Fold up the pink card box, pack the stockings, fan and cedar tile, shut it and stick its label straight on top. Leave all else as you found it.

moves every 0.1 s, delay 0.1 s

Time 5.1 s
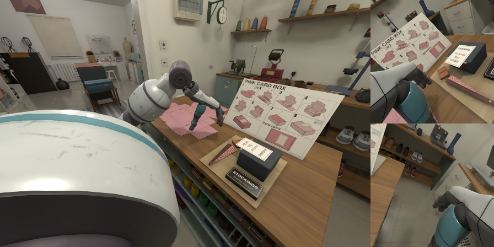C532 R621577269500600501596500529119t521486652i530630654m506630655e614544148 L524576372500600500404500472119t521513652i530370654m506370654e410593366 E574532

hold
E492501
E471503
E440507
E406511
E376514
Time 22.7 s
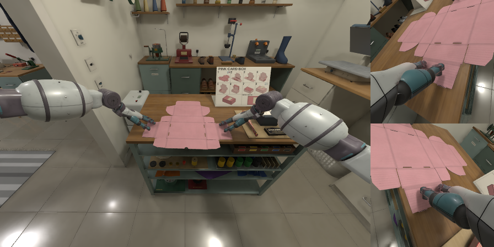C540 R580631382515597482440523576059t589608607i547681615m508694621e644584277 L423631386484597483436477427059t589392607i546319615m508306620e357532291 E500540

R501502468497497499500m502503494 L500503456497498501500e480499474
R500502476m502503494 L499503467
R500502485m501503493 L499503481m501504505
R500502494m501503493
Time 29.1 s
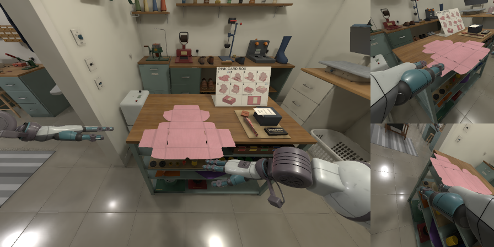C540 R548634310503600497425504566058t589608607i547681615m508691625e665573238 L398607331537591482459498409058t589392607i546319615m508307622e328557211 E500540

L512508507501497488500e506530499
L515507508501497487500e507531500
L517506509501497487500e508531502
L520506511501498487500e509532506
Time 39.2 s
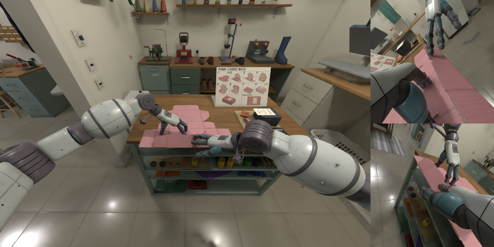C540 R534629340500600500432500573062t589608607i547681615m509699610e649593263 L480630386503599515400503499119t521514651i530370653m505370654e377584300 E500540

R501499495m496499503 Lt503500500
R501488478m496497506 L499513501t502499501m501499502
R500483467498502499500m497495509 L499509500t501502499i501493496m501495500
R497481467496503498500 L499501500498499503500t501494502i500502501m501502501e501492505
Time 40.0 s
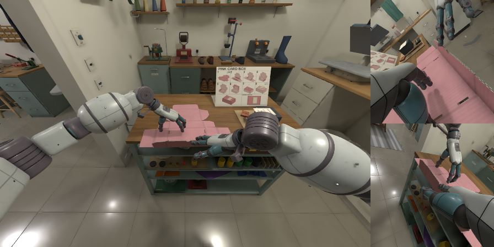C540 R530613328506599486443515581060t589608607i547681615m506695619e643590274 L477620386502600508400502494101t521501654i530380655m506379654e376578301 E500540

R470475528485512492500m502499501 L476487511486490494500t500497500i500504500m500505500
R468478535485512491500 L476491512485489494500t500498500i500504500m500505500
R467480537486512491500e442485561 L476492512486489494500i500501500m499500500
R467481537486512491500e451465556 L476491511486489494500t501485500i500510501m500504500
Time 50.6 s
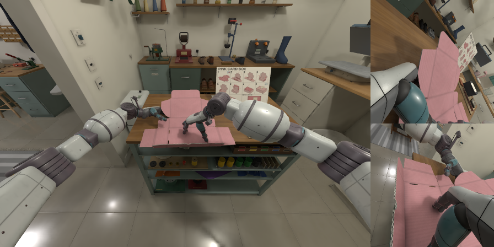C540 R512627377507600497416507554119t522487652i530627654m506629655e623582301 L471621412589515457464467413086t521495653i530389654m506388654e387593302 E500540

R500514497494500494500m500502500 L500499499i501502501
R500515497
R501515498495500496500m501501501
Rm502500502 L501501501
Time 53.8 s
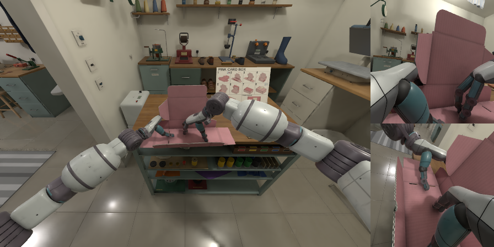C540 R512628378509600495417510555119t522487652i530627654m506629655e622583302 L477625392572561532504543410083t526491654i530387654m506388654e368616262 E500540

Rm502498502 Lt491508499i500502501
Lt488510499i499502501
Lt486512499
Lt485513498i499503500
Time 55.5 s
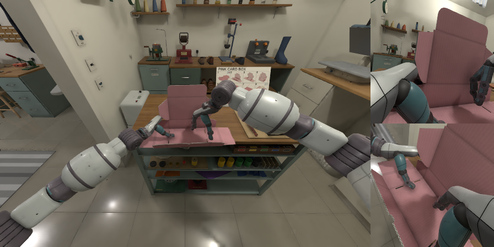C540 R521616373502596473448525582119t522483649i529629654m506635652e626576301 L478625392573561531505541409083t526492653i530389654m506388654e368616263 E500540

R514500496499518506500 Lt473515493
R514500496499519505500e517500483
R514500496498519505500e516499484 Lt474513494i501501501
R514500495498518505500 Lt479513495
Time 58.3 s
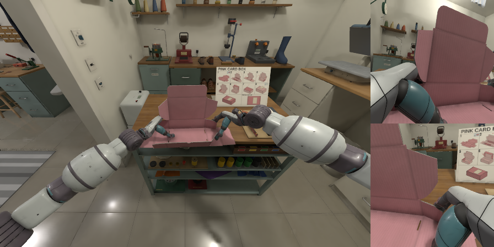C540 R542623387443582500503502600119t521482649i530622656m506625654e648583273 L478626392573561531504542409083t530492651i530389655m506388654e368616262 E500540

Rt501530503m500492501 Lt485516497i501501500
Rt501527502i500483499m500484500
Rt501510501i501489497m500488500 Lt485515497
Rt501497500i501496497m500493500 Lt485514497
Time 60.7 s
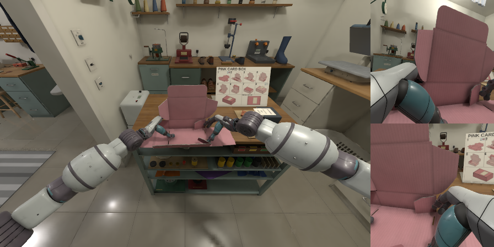C540 R534625381444583502500498600113t522490653i531625654m506621655e647585272 L478626392572561531504541409083t531492650i530388655m506388654e368616262 E500540

R543496470498506511500t499508500i500489500e534477450
R539497463500512513500t500505500i500495500m500497500e533475443 Li500501500
R535498463501514513500t500503501m500499500
R527503464501513512500t500517501i500491501m500494500
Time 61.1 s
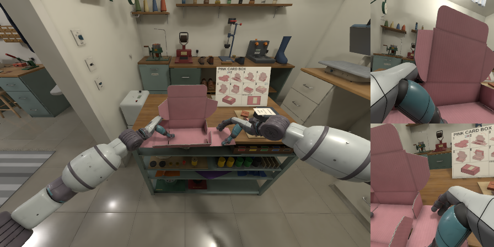C540 R551622371434575502504500600095t521499653i530615654m506615655e660575255 L478626392573561531504541409083t531492650i530389655m506388654e368616262 E500540

R521506465501511511500t500502500i500498500m500499500
R515509466501510509500t500506500i500495500m500497500e513481463
R510512468501508507500t500494499i500504499m500502499e510484469
R506513470501507506500i500503500m500501500e507488474
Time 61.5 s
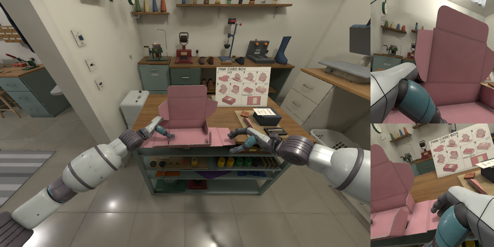C540 R560623357425564516521500598084t521507654i530610655m506612655e668567235 L478626392573561531504542409083t531492650i530389654m506388654e368616262 E500540

R504515472501507506500e505490478
R503522474501507505500t500498500e503496482
R503529476501506505500e501503485
R502533488501504504500e498516491
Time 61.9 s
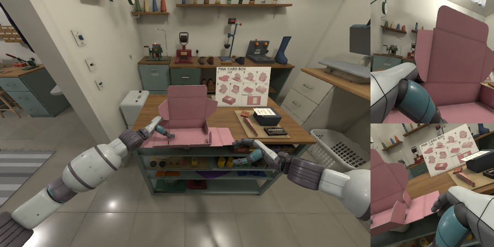C540 R563630344422557526532501595090t521503653i530613655m506613655e670563225 L478626392573561531504542409083t531492650i530389654m506388654e369617262 E500540

R500533506
R499527523
R498514532
R498504528
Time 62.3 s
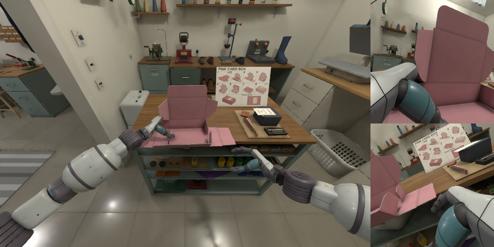C540 R563640345421554528534501594090t521503653i530613655m506613655e668572226 L478626392573561532504542409083t531492650i530389654m506388654e368617262 E500540

R499500516
Li500501501
hold
R500501501
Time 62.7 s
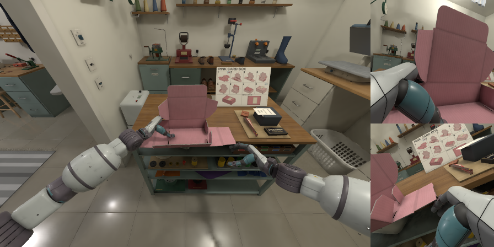C540 R562641352421554528534501594090t521503653i530613655m506613655e666576230 L478626392573561531504542409083t531492650i530389655m506388654e368616262 E500540

hold
hold
R500502501 Li500501500
hold
R500502502
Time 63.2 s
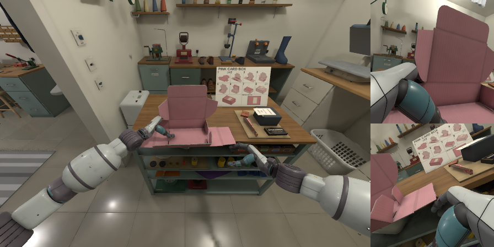C540 R562641352421555528534501594090t521503653i530613655m506613655e666576230 L478626392573561532504542409083t531492650i530388655m506388654e368617262 E500540

Li500502499
hold
R500499501
R499488502
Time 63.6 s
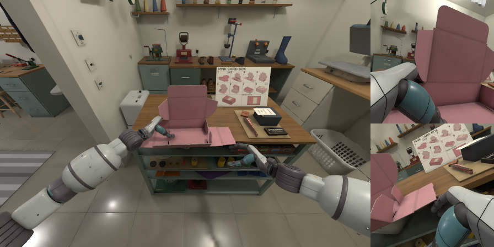C540 R562641352421555528534501594090t521503653i530613655m506613655e666576230 L478626392573561531504542409082t531492650i530390654m506388654e368617262 E500540

R497475503501501498500t500498500i500502500m500502500 Li500499500
R493469505502504492500t500496500i500505500m500504500
R490469505503506487500e501491510
R488471505503508484500i500504500e498498515
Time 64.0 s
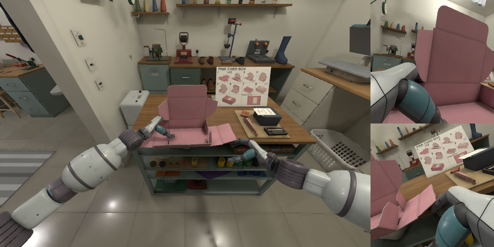C540 R560632353426559532537496593096t521500653i530617655m506616655e667572231 L478626392573561531504542409083t531492650i530389654m506388654e368616262 E500540

R488472505503508482500i500502499 Li500500501
R486474505503509482500
R484476505503509483500t500498500i501502500m500503500
R478484504503512486500t500494500i501506500m500506500
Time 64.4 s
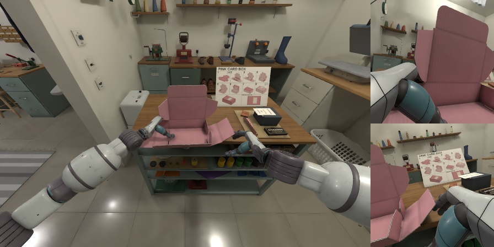C540 R557621355446573543546482587099t521499653i529619654m506617655e665574238 L478626392573561531504542409084t531492650i530388655m506388654e368616262 E500540

R472492503503515488500t500499500i501501500m500501500 Li501501500
R467497504504517490500t500502500i500498500m500498500e457558547
R465499506504516490500t500501500i500498500m500499500
R464497511504512488500t500503500m500497500
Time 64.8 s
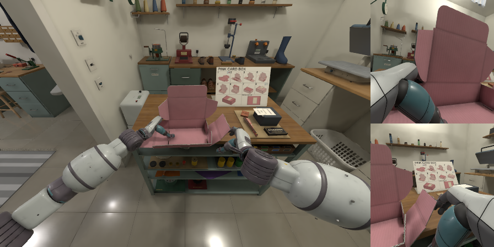C540 R546617357471577557561468573103t521497653i530622654m506619655e649597258 L478626392572561532504542409084t531492650i530388655m506388654e368617262 E500540

R465496515504507486500t500501500i500497501m500500499 Li500501500
R471494519504499485500t500510501i500491502m500497500e467515537
R476495521504491486500t501522501i500483502m500493500e486498525
R480496520504486488500t502535499i500477501m500488500e498488515
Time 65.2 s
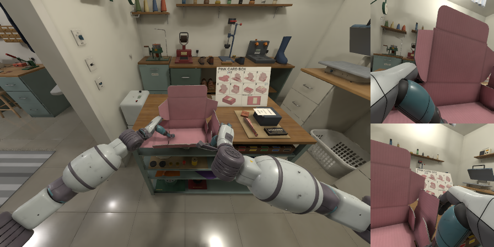C540 R536614363486577562556454569093t521503654i529615656m506617654e636606270 L478626392573561532504542409083t531492650i530389655m506388654e369617262 E500540

R479497517502484490500t503530499i500482500
R478497514500483490500t502520497i500485498m500489499
R477497512498483490500t505515496i500485496m500484498
R476499510495483491500t506507498i501489497m500486499
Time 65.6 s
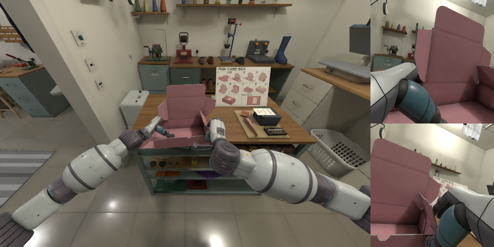C540 R527613368485578560532446578050t517528653i528596655m506602654e635601276 L477626392573561532505542409083t531492650i529388655m506388654e368617262 E500540

R477501510493485491500t507500500i501496500m500494501e498483518 Li501502500
R480504511489489492500t508497501i501503501m500501501e493483523
R482507512485493494500e487486526
R485509511482497496500t506502500i500503500m500502500e482490527
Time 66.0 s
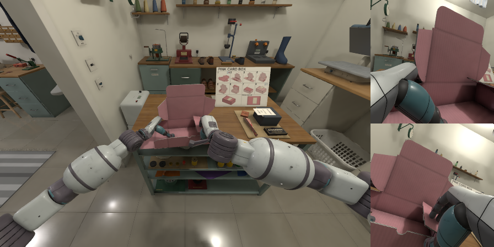C540 R519613371487588545509455589052t519521653i530592654m506594654e633593286 L477626392573560533506542410082t531492650i529389654m506388654e369618261 E500540

R488509511481500497500t502503500e480492526
R492510510481501498500t502504500e483492522 Li502501500
R496511509482500498500t503504500i500501500m500500501
R498510506488499499500t504505500
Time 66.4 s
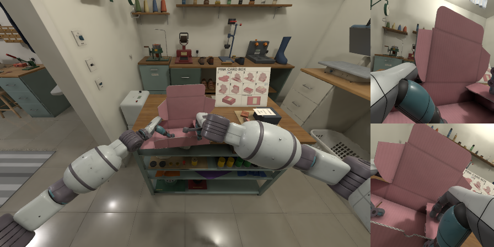C540 R516615373491596525507475597057t517517653i529594654m505595653e628590293 L477627392573560533506542410082t531491650i530389654m506388654e369618261 E500540

Rm500501501
Rt504505500i500501500
hold
R500506503498501501500 Li501500501
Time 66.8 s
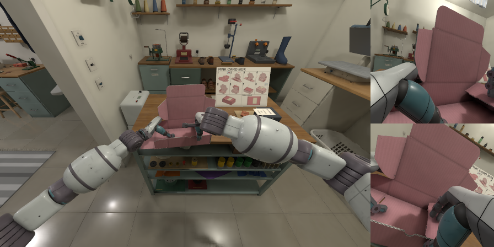C540 R516616373492598519506482598058t518516653i529595654m506594654e626589296 L477627392573560533506542410082t531491650i530389654m506388654e369618261 E500540

R500508504493500499500
R501510506487499497500
R502512507484498496500
R504512507483498496500 Li501503500
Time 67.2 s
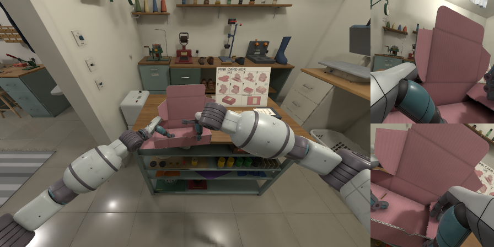C540 R516618373496600505503495600059t520516653i529595654m506595654e623587299 L478627392573560533506542410083t531492650i530387655m506388654e370618261 E500540

R506512506482498497500t501505500e491491513
R507510505482498498500
R509510505483497498500
R509509503485496499500i500501500
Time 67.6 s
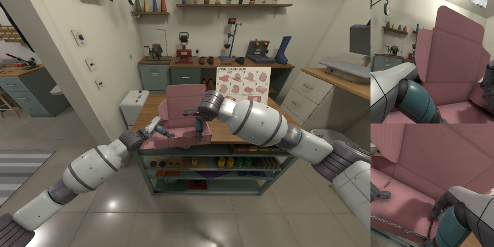C540 R518621373500599484500516599058t522517653i529595654m506595654e620584303 L478626392573560533506542410082t531492650i530389655m506388654e369618261 E500540

R509508497493492500500t499499501i500506501m500506501
R510507491503487501500t500501500i500502500m500503500 Li500502501
R510507489509484501500t500496500i500505500m500506500
R510507491510484501500t500493499i500507499m500508500
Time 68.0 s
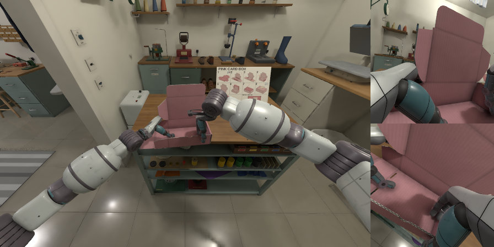C540 R522623371504598482483519597062t521517654i529599655m506600654e624583300 L477626392573560533506542410083t531492650i530388655m506388654e369618261 E500540

R510507495509483501500t500490500i500510500m500512500 Li500502500
R510507499508483501500t500500499i501500500m499504500e522496481
R510507501508483501500t500499500i500499500m499504500
R509506502508483501500i500499500
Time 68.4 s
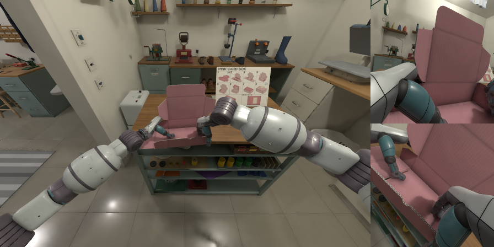C540 R525625370507600494463508593074t521511653i530605655m506607654e631583294 L478626392573560533506542410083t531492650i530389655m506388654e369618261 E500540

R508507503508483500500i500502500
R507507506509483500500
R507507508509483500500m499500501
R507507508509483500500t500502500i500498500
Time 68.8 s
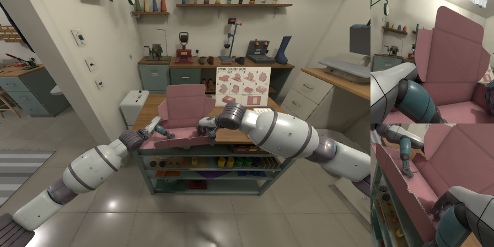C540 R528627372507599509441497581078t521510653i530606654m506609654e637582288 L478626392573560533506542410083t531492650i530389655m506388654e369618261 E500540

R507506509509483500500t500505500i500495500m500495500
R506505510509483500500t500505500i500495500m500500499 Li501501500
R505504511509484499500t500505500i500495500m500501500e509493493
R504504511510484499500t500504500i500495500m500502500e507492495
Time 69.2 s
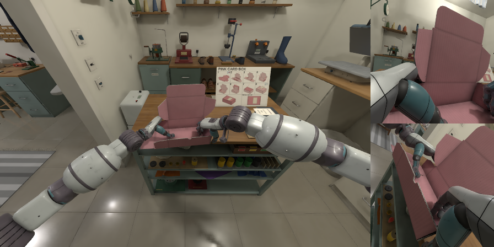C540 R530628376504597523423488563070t521514653i530601654m506608654e642581283 L477626392573560533506542410083t531492650i530389655m506388654e369618261 E500540

R503504511509483499500t500504500
R504504512509483498500t500502500m500498500
R503504513509483496500t500503500i500498500m500497500
R502503513509484495500t500504500i500497500m500496500
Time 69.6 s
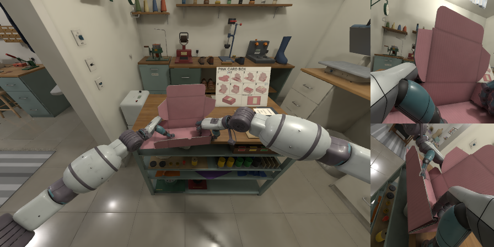C540 R530628381500592539409484538064t522518653i530597655m506608654e644577283 L477626392573560533506542410083t531492650i530389655m506388654e369618261 E500540

R501503513508484494500t500504500i500496500m500497500
R501502513508484494500t500504500i500496500m500497500
R500500514508484493500t500503500i500496500m500497500
R500501513508485492500t500503500i500496500m500497500
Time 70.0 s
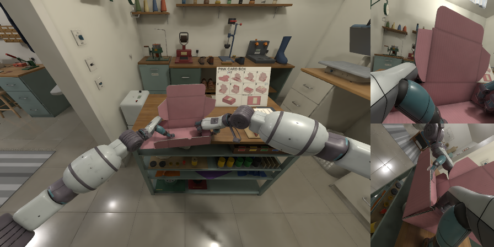C540 R530628386498588548402488518057t522523653i530595655m506605654e643575284 L478626392573560533506542410083t531492650i530389655m506388654e369618261 E500540

R499500513509485491500t500504500i500495500m500497500
R500500512508486491500t500505499i500495499m500496499e495492509
R501500509506491494500t500506499i499494499m500496499
R502500506504497498500t500506499i499494499m500496500
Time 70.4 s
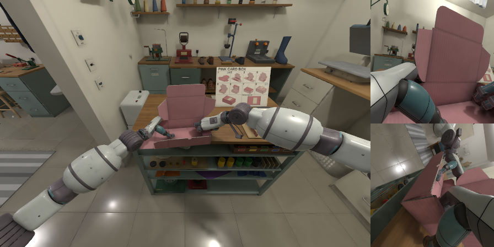C540 R530628391498581558400499497047t522528653i530590654m506600654e641573288 L478627392573560533506542409083t531492650i530389655m506388654e369618261 E500540

R503502503502500500500t500506499i500494499m500496500
R503501503502501500500t500506499i500493499m500496500
Rt500506499i500493499m500496500
Rt500506499i500493499m500496500
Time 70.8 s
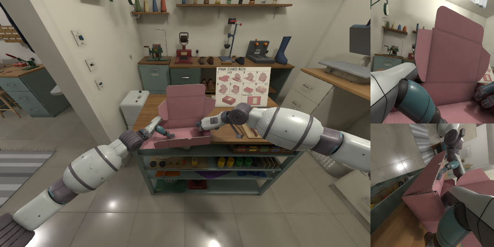C540 R531628392498579561400500496035t522535651i530585654m506595654e641572288 L477627392573560533506542409083t531492650i530389655m506388654e369618261 E500540

Rt500506499i500493499m500496500
Rt500506499i500492499m500496499
Rt501506499i500492498m500496499
Rt501506499i500491498m500496499
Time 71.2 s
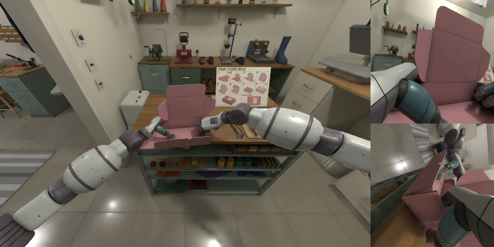C540 R531628392498579561400500496022t522542650i530580653m506590653e641572288 L478627392573560532505542409083t531492650i530389655m506388654e369618261 E500540

Rt500506499i499491498m500496500
Rt500506499i499490498m500496500
Rt500506499i499490498m500496500
Rt501507498i500489497m500496499
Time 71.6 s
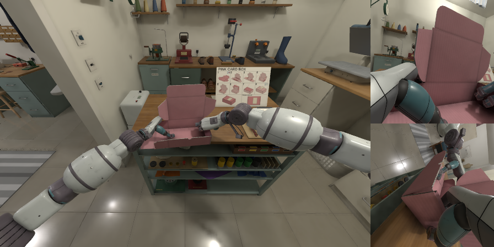C540 R530628392498579561400500496012t523548649i530577653m506585653e641573288 L478627392573560532505542409083t531492650i530389655m506388654e369618261 E500540

Rt501508498i500488497m500496500
R502499502t501509497i500487496m500496499
R503498501t501510497i500487497m500497500
R503497502t501511496i499485495m500497499
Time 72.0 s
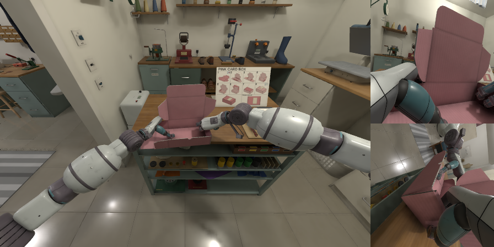C540 R531628392498579561400500496007t523551650i530575654m506580652e641572288 L478627392573560532505542409083t531492650i530389655m506388654e369618261 E500540

R503496502t501512496i499483495m500497500
R503496502t500513495i499482494m500496499 L502513499502500503500
Rt501514494i499481493 L502513499
Rt501516494i499480493m500495499 Lt485515498
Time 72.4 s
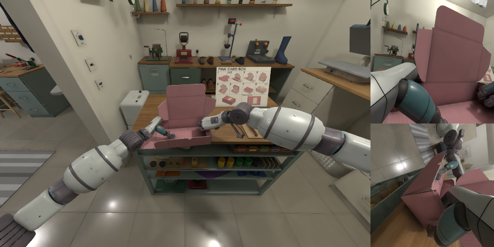C540 R531627392498579561400500496005t523551650i530575655m506578652e642572287 L478627392573560533506542409083t532492650i530389655m506388654e370618261 E500540

Ri499479493
Rt501518493i500479492
Rt501519492i500478492m500495498
R502499503501500500500t501520491i499478491 Lt484516497
R501503502506496500500t501521491i498477491 Lt484514497
R500508500511493501500 Lt484516497
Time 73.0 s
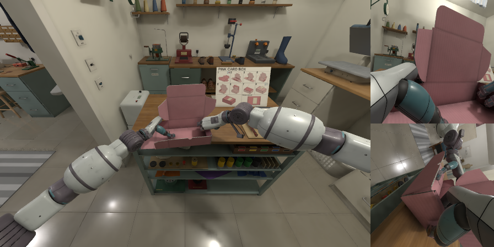C540 R531627392498579561400500496004t523551650i531575655m506577653e642572287 L478627392573560532506542409082t532492651i530389655m506388654e370618261 E500540

R500510500511493502500t502524489i499475490m500493498
R501510500509495502500t503526488i500474489 Li499500500
R501512501507496502500 Lt484515497
R500514501507497502500 Lt484516497
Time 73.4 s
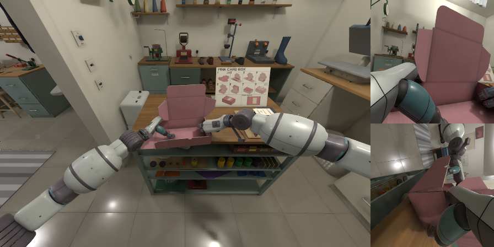C540 R531628393489568572401498487003t522551651i534573655m506575653e644575283 L478627392573560533506542409082t532491651i530389655m506388654e370618261 E500540

R501516500507497502500i493476490m500494497 Lt485516497
R501519500506497502500
R501518501504498501500 Lt487516498i501501500
Lt485516498
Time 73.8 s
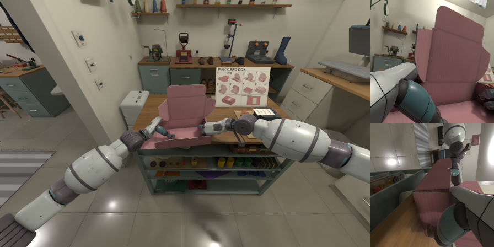C540 R531628393485563576401495485003t521550651i532573655m506575652e645577281 L478627392573560533506542410083t532492651i529388654m506388654e370619262 E500540

Lt484516497
Lt485516497
hold
Lt489515497
L501512502t484514497
R501517502 L499506504501501502500t485516497
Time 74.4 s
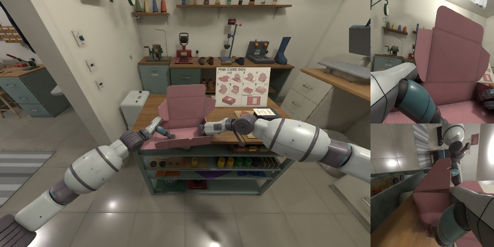C540 R531628392485564575401495485003t520550651i531573655m506575652e645577281 L478627392573560533506542410083t532492650i530389654m506388654e370619262 E500540

R501518502 L496499507500500502500
L489490506497499502500t485514498
R501518502 L482483503495498503500
L476476500493496504500t492503498
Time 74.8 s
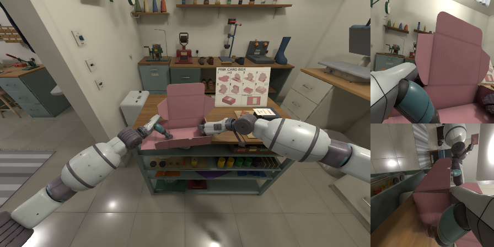C540 R531628392485564575401495485003t519550651i531573655m506575652e645577281 L475623393572562532507539408096t520505649i530389654m506388654e369617263 E500540

L474473497491496504500t501494503
L478476490489497503500t505490505
L484479482487500502500t505501503i500495500m500495500e474465501
L490483476485502501500t500510500i500496500m500497500
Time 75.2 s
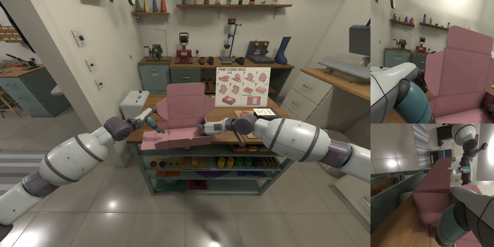C540 R531628392485564575401495485003t519550651i530573655m506575652e645577281 L465613389568568526510527404091t520500652i530389654m506388654e361607263 E500540

L493484475485503500500t500498501
L501488475488503500500t500497501i500497500m500497500
L510491476493503500500t501496501i500497500
L519494479498504500500t501504500i500494500m500494500
